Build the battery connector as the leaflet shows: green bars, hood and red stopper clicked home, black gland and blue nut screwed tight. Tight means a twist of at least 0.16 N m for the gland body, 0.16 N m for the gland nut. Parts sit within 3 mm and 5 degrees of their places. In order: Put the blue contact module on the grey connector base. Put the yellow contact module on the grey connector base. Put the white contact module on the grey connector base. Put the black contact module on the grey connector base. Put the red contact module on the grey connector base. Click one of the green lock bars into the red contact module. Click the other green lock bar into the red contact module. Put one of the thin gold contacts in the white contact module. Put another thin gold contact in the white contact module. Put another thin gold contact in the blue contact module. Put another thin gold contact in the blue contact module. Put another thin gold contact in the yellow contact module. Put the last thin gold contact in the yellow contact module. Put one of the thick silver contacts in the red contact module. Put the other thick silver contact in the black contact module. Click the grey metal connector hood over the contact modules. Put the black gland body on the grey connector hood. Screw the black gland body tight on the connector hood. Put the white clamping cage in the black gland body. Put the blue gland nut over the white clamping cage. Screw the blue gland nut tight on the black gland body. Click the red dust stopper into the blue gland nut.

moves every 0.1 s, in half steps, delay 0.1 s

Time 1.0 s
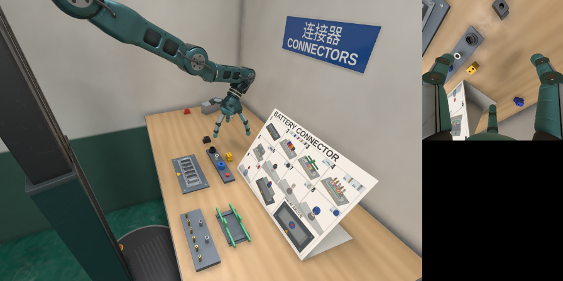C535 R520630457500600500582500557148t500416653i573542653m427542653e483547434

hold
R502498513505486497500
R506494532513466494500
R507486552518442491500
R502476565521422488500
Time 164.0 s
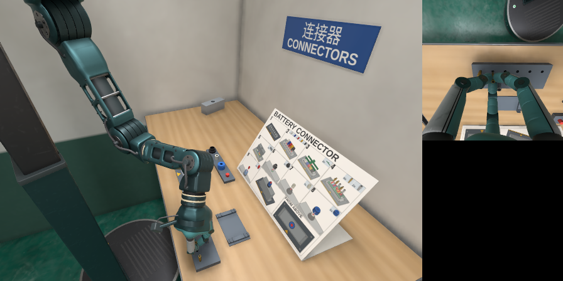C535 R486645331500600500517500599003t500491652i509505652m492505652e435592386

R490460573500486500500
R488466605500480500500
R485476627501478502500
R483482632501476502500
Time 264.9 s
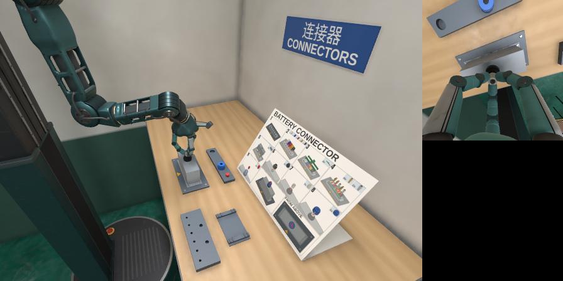C535 R474631418498600500450500414012t500485652i512507652m488507652e400579407

hold
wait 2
Rt500503499i495497498m505497498
Rt500499500i499500500m501500500
Ri501500500m499500500
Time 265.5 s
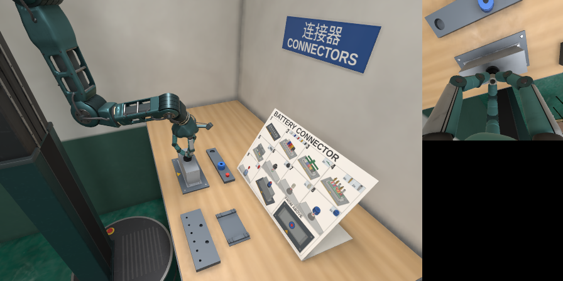C535 R474632418498600500450500414013t500485652i512507652m487507652e400579407

Rt500498500i501501500m499501500
Ri502501499m498501499
Rt500497500i502501500m498501500
Rt500492500i508504500m492504500
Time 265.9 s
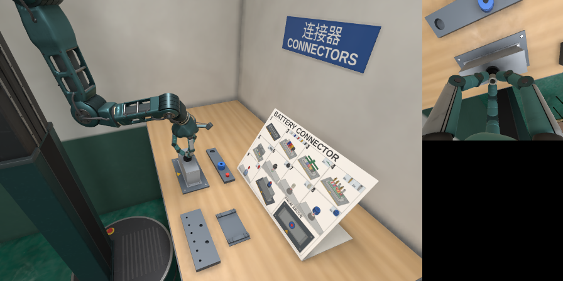C535 R474632418498600500450500414017t500483652i514508653m486508653e400579407

Rt500489500i510506500m490506500
hold
hold
hold
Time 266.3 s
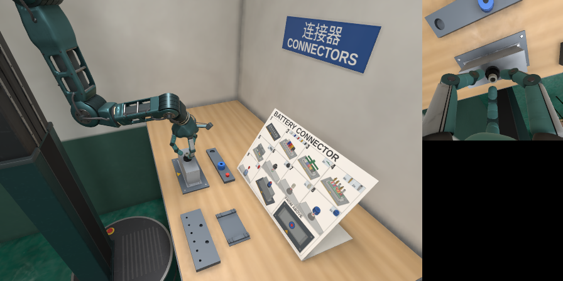C535 R474632418498600500450500414037t500473652i523513652m477513652e400579407

hold
R500496500
R500490500
R500482500
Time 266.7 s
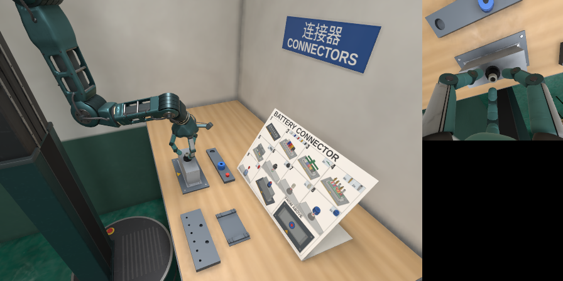C535 R474632418499600501450500414041t500471652i525514652m475514652e400579407

R500474500
R517476503500502500500
R547488506500506500500
R584508509499512498500
